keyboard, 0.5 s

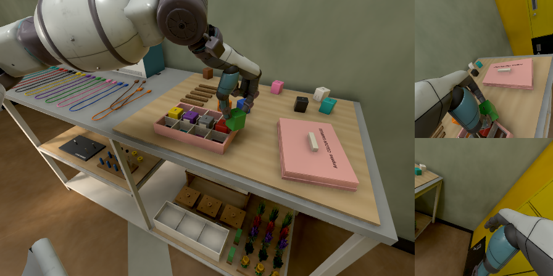R 704 132 -84, 0 100 0, 64 0 77, 119, tips 21 -14 152, 30 130 154, 6 130 155. L 76 251 426, 2 100 2, -86 3 -50, 19, tips 22 -30 153, 23 -85 155, 9 -56 79. Base. Head 40 39. Camera 381, 0 63 78, 100 0 0

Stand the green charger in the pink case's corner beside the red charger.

L> a2 r4 w30 e21 x15
